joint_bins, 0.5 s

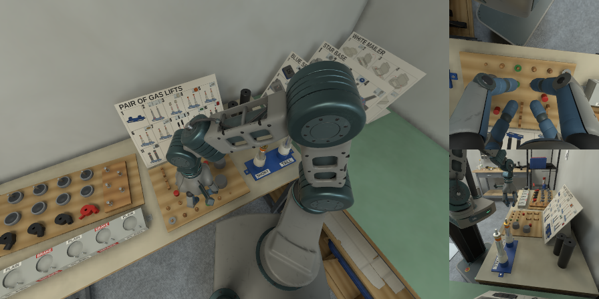R joints 27 -110 15 117 0 48 3, 253 257 155, 0 -1 -100, 19 98 -1, 37, tips 0 -28 157, 28 0 157, 0 28 157, -28 0 157. Torso joints 590. Base. Head 1 57. Camera 10 164 788, 55 1 -84, 2 -100 0

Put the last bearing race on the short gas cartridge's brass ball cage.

81 135 184 90 128 110 164 59 128 128 128 128 128 128 128 128 128 128 128 128 128 128 128 128 128 128
